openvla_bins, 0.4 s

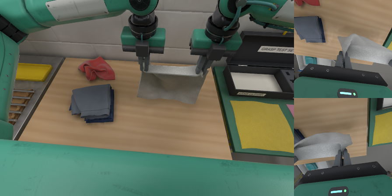R 171 -89 439, -1 54 84, 100 7 -4, 7. L -8 -103 450, 0 54 84, 100 8 -5, 4. Base. Head 5 57. Camera 1438, 0 -54 -84

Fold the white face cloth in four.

128 129 127 128 128 128 17 128 129 127 128 128 128 0 82 124 128 128 128
